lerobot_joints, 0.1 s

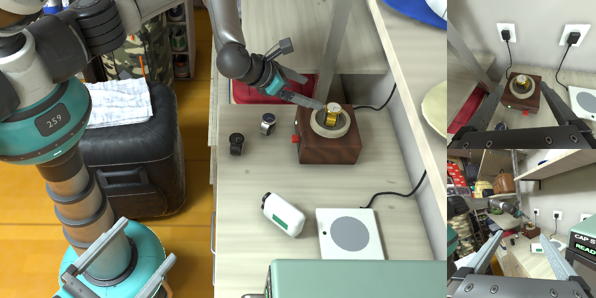R joints 41 33 -14 89 -56 87 -47, 413 -67 330, -13 99 -7, 97 11 -19, 80. L joints 103 91 -114 131 -151 91 102, 367 470 215, 46 67 -58, 83 -55 1, 80. Torso joints 302. Camera 684 -202 912, -40 47 -79, 76 65 0
{"right_j1.pos": 41.0, "right_j2.pos": 32.6, "right_j3.pos": -14.4, "right_j4.pos": 88.8, "right_j5.pos": -55.8, "right_j6.pos": 87.0, "right_j7.pos": -47.1, "right_grip.pos": 100, "left_j1.pos": 103.3, "left_j2.pos": 90.6, "left_j3.pos": -114.1, "left_j4.pos": 131.4, "left_j5.pos": -151.3, "left_j6.pos": 91.1, "left_j7.pos": 101.6, "left_grip.pos": 100, "t1.pos": 302.3}

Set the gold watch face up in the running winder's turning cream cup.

{"right_j1.pos": 41.0, "right_j2.pos": 32.6, "right_j3.pos": -14.4, "right_j4.pos": 88.8, "right_j5.pos": -55.8, "right_j6.pos": 86.9, "right_j7.pos": -47.0, "right_grip.pos": 100, "left_j1.pos": 103.7, "left_j2.pos": 90.6, "left_j3.pos": -113.3, "left_j4.pos": 132.6, "left_j5.pos": -150.5, "left_j6.pos": 92.7, "left_j7.pos": 101.3, "left_grip.pos": 100, "t1.pos": 302.3}
